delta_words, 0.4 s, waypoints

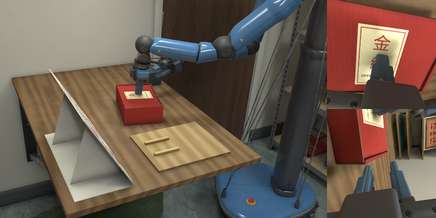R -1 607 1608, -80 33 -50, -29 -94 -17, 30. L -76 642 1454, -10 98 16, -24 -18 96, 0. Base. Camera 738, 2 44 90, 100 -5 0

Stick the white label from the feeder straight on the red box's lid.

R left 1 away 5 ccw 1 L right 8 up 10 away 2 tipaway 0 open 1 B500500500
